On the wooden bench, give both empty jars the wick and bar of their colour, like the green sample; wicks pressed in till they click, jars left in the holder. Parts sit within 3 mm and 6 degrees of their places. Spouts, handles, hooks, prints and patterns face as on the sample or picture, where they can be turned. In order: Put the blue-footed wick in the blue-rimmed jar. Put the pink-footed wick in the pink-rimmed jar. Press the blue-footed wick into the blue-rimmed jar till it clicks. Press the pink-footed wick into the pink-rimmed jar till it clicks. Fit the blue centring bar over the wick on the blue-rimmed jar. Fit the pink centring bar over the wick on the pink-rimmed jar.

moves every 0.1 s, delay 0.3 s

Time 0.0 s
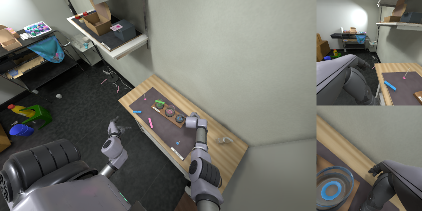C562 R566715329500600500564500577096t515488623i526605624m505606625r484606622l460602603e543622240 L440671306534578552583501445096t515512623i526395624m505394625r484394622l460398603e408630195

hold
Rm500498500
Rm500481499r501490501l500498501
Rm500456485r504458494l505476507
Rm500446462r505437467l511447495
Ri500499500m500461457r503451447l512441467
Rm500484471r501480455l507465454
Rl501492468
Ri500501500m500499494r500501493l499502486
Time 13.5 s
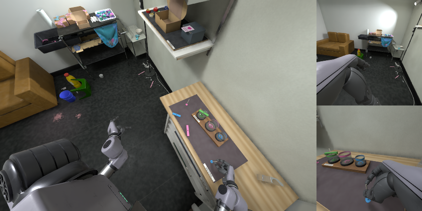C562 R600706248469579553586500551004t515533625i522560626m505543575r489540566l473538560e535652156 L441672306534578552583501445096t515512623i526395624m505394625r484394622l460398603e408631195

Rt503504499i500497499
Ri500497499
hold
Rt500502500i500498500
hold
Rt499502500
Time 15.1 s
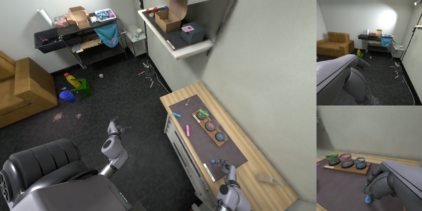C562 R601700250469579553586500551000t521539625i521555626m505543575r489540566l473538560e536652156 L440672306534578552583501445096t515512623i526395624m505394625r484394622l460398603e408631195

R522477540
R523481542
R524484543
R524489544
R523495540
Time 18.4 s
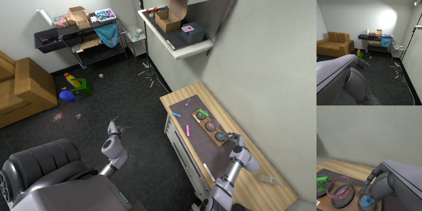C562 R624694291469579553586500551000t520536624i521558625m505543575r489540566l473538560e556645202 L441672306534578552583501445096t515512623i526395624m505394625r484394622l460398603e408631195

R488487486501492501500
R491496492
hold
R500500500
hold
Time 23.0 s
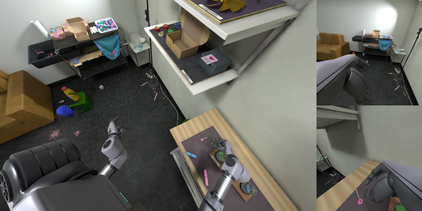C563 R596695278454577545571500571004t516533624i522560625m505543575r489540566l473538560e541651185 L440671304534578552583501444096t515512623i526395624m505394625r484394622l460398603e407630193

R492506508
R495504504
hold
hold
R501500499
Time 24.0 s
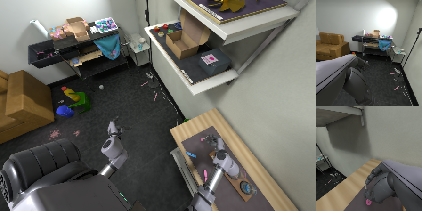C563 R590700285455577546571500570004t516533624i522560625m505543575r489540566l473538560e536652191 L440671304534578552583501444096t515512623i526395624m505394625r484394622l460398603e407630193

hold
Rt504503500
Rt502505499i500498500
Rt502506499
Rt501504499i500498500
Ri500498500
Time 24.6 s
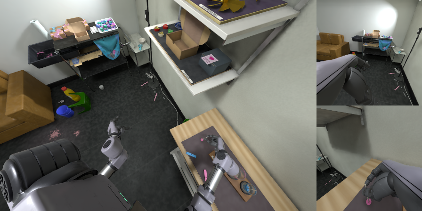C563 R590700285455577545571500570001t520535625i521558625m505543575r489540566l473538560e535652191 L440671304534578552583501444096t515512623i526395624m505394625r484394622l460398603e407630193

Rt500501500i500497499
Rt500502500i500496499
Rt500504500
Rt500505499i500496499
Rt500504499
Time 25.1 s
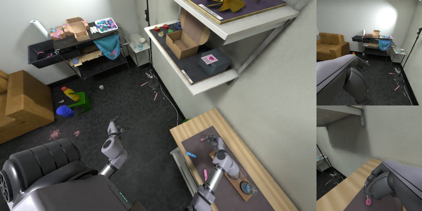C563 R590700285455577545571500570000t521539625i521556625m505543575r489540566l473538560e535652191 L440671304534578552583501444096t515512623i526395624m505394625r484394622l460398603e407630193

Rt499500500
Rt499498500
hold
R499501500
Rt501504498i500499499
Rt502506498i500499499
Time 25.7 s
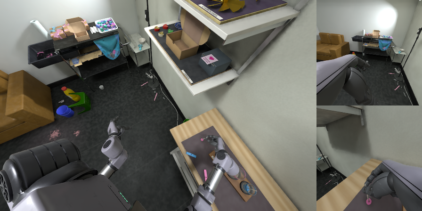C563 R590700285455577545571500570000t520538625i521554625m505543575r489540566l473538560e535652191 L440671304534578552583501444096t515512623i526395624m505394625r484394622l460398603e407630193

R500500500t502507498i500498499
hold
R500496500t499500500i500499500
R501489499
R503478496500501500500
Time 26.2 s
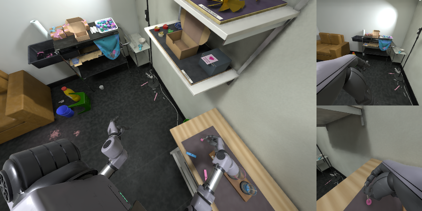C563 R590700285455577545571500570000t521540624i521555625m505543575r489540566l473538560e535652191 L440671304534578552583501444096t515512623i526395624m505394625r484394622l460398603e407630193

R506467492500502500500
R511460486500503500500
R516458478500504500500
R522461470500505500500
R525466465500505501500
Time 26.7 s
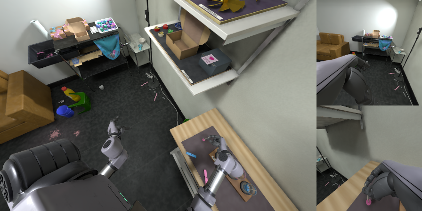C563 R591692283456577546572500569000t520539624i521555625m505543575r489540566l473538560e535652189 L440671304534578552583501444096t515512623i526395624m505394625r484394622l460398603e407630193

R527472463501505501500
R529477460501504500500
R531482458500504500500
R531486458500505500500
R532490457500505500500
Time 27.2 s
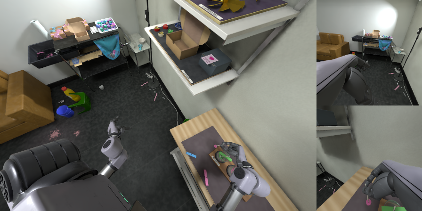C563 R602672267460577550578500562000t520539624i521555625m505543575r489540566l473538560e545651172 L440671304534578552583501444096t515512623i526395624m505394625r484394622l460398603e407630193

R533495455500505500500
R532501457500505500500
R530507458500505501500
R525513465500504500500
R518519476500503500500
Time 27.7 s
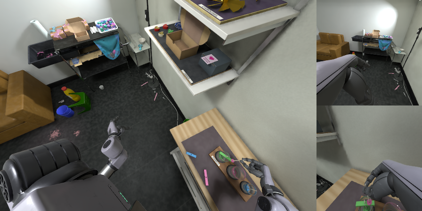C563 R619665244465577553583500555000t520539624i521555625m505543575r489540566l473538560e563637142 L440671304534578552583501444096t515512623i526395624m505394625r484394622l460398603e407630194

R509518488
R503510496
R501502499
hold
hold
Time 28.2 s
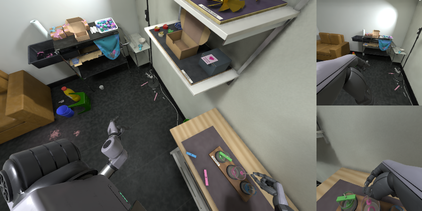C563 R631672229467576556586501550000t520539624i521555625m505543575r489540566l473538560e569626130 L440671304534578552583501444096t515512623i526395624m505394625r484394622l460398603e407630193

R500509500
R500519500
R499526500
R500527500
R500527500
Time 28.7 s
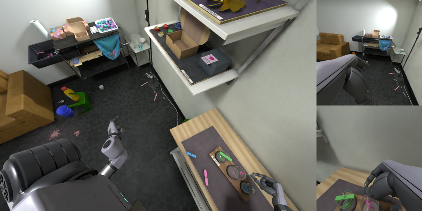C563 R631674229467577555586500550000t520539624i521555625m505543575r489540566l473538560e568627131 L440671304534578552583501444096t515512623i526395624m505394625r484394622l460398603e407630193

R499525500
R500520500
R500514500
R500510500
R500509500
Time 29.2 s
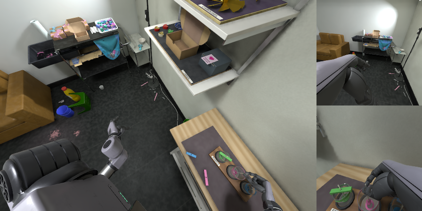C563 R631688229467576555586500550000t520539624i521555625m505543575r489540566l473538560e564634138 L440671304534578552583501444096t515512623i526395624m505394625r484394622l460398603e407630193

hold
hold
hold
hold
hold
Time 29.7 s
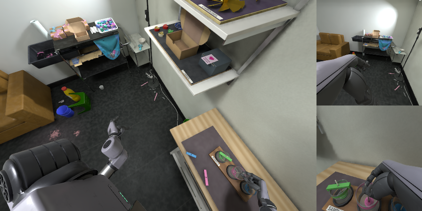C563 R631693229467576555586500550000t520539624i521555625m505543575r489540566l473538560e563637141 L440671304534578552583501444096t515512623i526395624m505394625r484394622l460398603e407630193

Rt500501500i500499500
Rt500499500i500501500
hold
R502496498500500499500t500499500i500501500
R504491497499500498500t500498500i500502500
R506489496495499495500t498496500i500504500
R508489496492498491500t497496500
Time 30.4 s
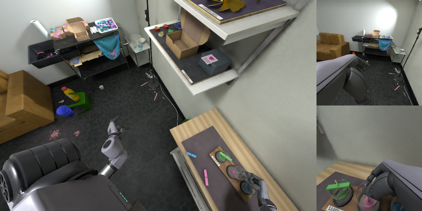C563 R631693229467577555586500550000t520538625i521556625m505543575r489540566l473538560e563637141 L440671304534578552583501444096t515512623i526395624m505394625r484394622l460398603e407630193

R510490495490498488500t496497500
R513491494488498487500
R514494495487498486500t498499500
R515495495488498486500
R514497495488498487500
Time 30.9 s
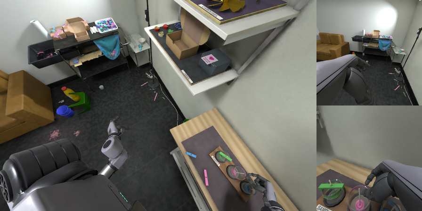C563 R635688226478587544585494553003t517533625i522560625m505543575r489540566l473538560e563635139 L440671304534578552583501444096t515512623i526395624m505394625r484394622l460398603e407630193

R515498495488498487500
R514500496491498490500
R513500496494498493500
R508500497
hold
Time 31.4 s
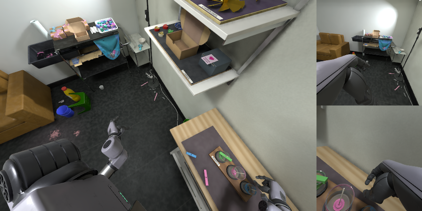C563 R644686222499597523580487558004t515533625i522560625m505543575r489540566l473538560e563638143 L440671304534578552583501444096t515512623i526395624m505394625r484394622l460398603e407630193

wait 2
Rt504502500i500505501m500500501
Rt527514496i502526502m500499515r500499506l500499501
Rt545531484i505554493m500529545r500509533l500499514
Rt542546468i507567477m500582543r497550553l496523540
Rt517551459i505550474m500601511r492594529l487567535
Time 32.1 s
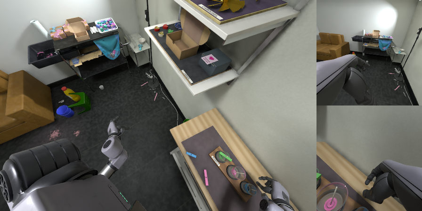C563 R647686221503598520579486560004t516533625i522561625m505543575r489540566l473538560e564638145 L440671304534578552583501444096t515512623i526395624m505394625r484394622l460398603e407630193

Rt494541466i503524483m500572484r492592493l483581507
Rt486523482i501509492m500528483l488557484
Rt492509494i501506494m500510491r498517486
Rt496503498m500507493r500504495l499506494
R500506500
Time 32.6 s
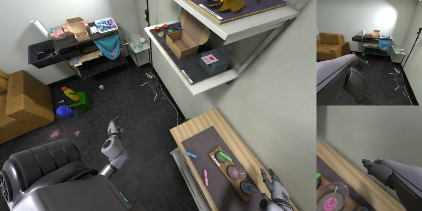C563 R647686221503598520579486560030t565594581i530637603m505642613r482627612l461599602e564638145 L440671304534578552583501444096t515512623i526395624m505394625r484394622l460398603e407630193

R500517500r500501499l500501499
R500529501
R500540501
R499547500500501500500
R499547500
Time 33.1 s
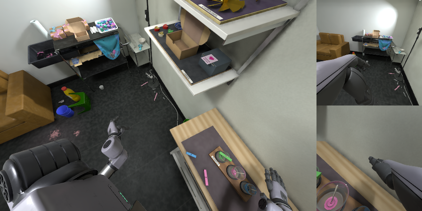C563 R647688221503598520579486560029t556604574i530643597m505653602r480644597l456622586e563639147 L440671304534578552583501444096t515512623i526395624m505394625r484394622l460398603e407630193

R500541500
R500531501
R500521500
R499515499
R497513499500500500500
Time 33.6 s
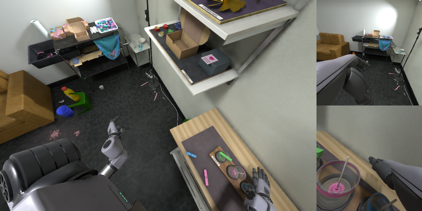C563 R647712221502598520579486559029t556604574i530643597m505654602r480645597l456622586e560644158 L440671304534578552583501444096t515512623i526395624m505394625r484394622l460398603e407630193

R495514498501500501500
R491518496502500502500
R487522495503500502500
R484526495504500502500
R481529495
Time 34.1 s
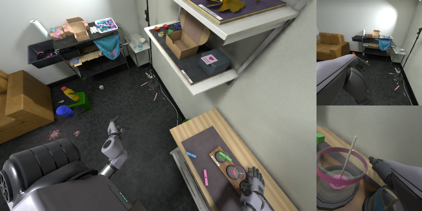C563 R647719222503598520579486559029t556604574i530643597m505654602r480645597l456622586e560645163 L441671304534578552583501444096t515512623i526395624m505394625r484394622l460398603e407630193

R480530495506500503500
R480531493
R494503500500500500500
L494499500
hold
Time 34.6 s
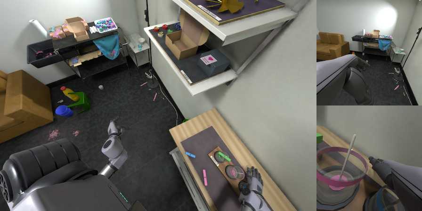C563 R647720222502598520580486558029t556604574i530643597m505654602r480645597l456622586e559645163 L441672304534578552583501444096t515512623i526395624m505394625r484394622l460398603e407630194

hold
hold
R496503500
hold
R497502499
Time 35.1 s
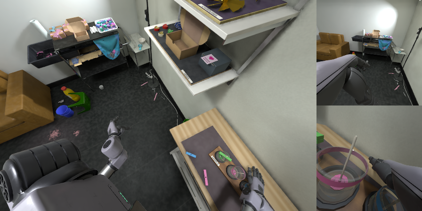C563 R647719222501598518580488559029t556604574i530643597m505654602r480645597l456622586e560645164 L440671304534578552583501444096t515512623i526395624m505394625r484394622l460398603e407630193

hold
R498501500
hold
R497506498
R496512496502500500500
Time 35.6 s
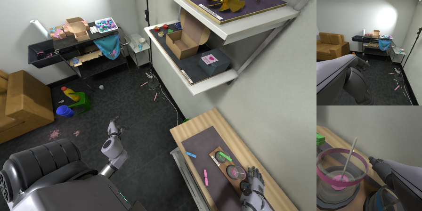C563 R646719222501598519580487559029t556604574i530643597m505654602r480645597l456622586e560645163 L440671304534578552583501444096t515512623i526395624m505394625r484394622l460398603e407630193

R493517496503500500500
R488521495503500501500
R485525495504500502500
R483527495
R481528495
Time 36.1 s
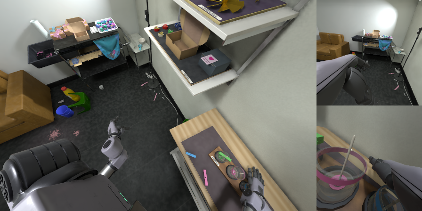C563 R647719222503598520580486559029t556604574i530643597m505654602r480645597l456622586e560645163 L441671304534578552583501444096t515512623i526395624m505394625r484394622l460398603e407630193

R481529493
R482529493505499501500
hold
R494503500500500501500 L495499500
hold
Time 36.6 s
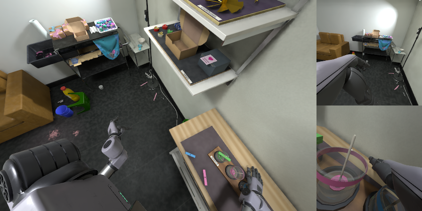C562 R649720226501598520580487559029t556604574i530643597m505654602r480645597l456622586e562645167 L443672307534578552583501444096t515512623i526395624m505394625r484394622l460398603e409630196

hold
hold
R495505500504500499500
R496504501
R497503500
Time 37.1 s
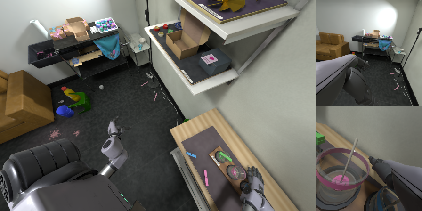C563 R646719222500599517580490559030t556604574i530643597m505654602r480645597l456622586e560645164 L441671304534578552583501444096t515512623i526395624m505394625r484394622l460398603e407630193

R497502500
hold
R498500500
R499496500
R497489503501499499500
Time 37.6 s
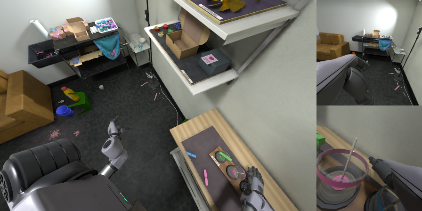C563 R646719222500598519580488559029t556604574i530643597m505654602r480645597l456622586e560645163 L441671304534578552583501444096t515512623i526395624m505394625r484394622l460398603e407630193

R494482508501497499500
R486478520501493499500
R477479532500488499500
R471487539500485499500
R470496540501484499500
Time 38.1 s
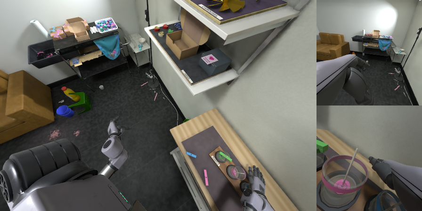C563 R645716223501598520579487560029t556604574i530643597m505654602r480645597l456622586e559645160 L440671304534578552583501444096t515512623i526395624m505394625r484394622l460398603e407630193

R476506532501488499500
R486513519501493500500
R493515507
R497514501
R496513499501500501500
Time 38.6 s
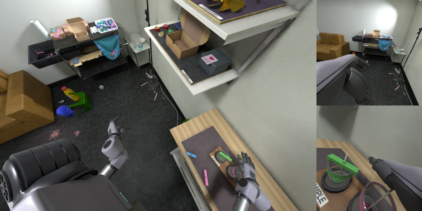C563 R631710242498598521562485577030t556604574i530643597m505654602r480645597l456622586e554648167 L440671304534578552583501444096t515512623i526395624m505394625r484394622l460398603e408630193

R494516497502500502500
R491520495
R488524494503500503500
R485527493504500504500
R484530492
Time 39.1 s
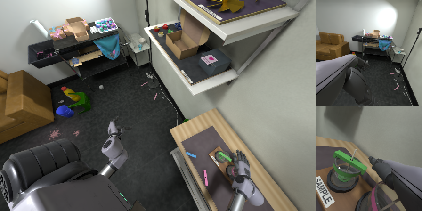C563 R630714244497598522560484578030t556604574i530643597m505654602r480645597l456622586e553648170 L441671304534578552583501444096t515512623i526395624m505394625r484394622l460398603e407630193

R483530493506499505500 L496500499
hold
hold
hold
hold
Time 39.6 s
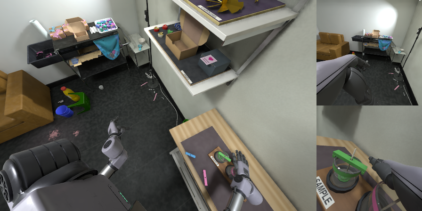C563 R629715244496598521562486577030t556604574i530643597m505654602r480645597l456622586e552649170 L441672305534578552583501444096t515512623i526395624m505394625r484394622l460398603e407630193

R491522491503499499500
R495514493502499498500
R498505497502498498500
R499495502505499500500
R498486502
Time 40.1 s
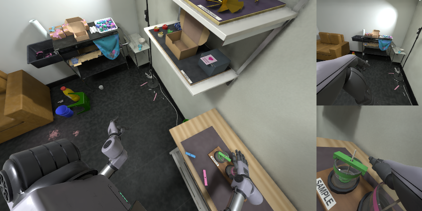C563 R629715244495598520562487577030t556604574i530643597m505654602r480645597l456622586e552649171 L441672304534578552583501444096t515512623i526395624m505394625r484394622l460398603e407630193

R497477501504500501500
R491469501503500504500
R486462503502499508500
R480459504502499510500
R477459505502499510500
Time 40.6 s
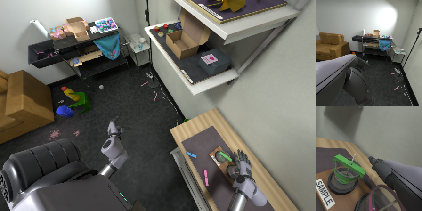C563 R629709244496598520560486579030t556604574i530643597m505654602r480645597l456622586e553648168 L440671304534578552583501444096t515512623i526395624m505394625r484394622l460398603e407630193

R474462505501499510500
R475465505501499510500
R479471504501500507500
R484479503500500504500
R490490502
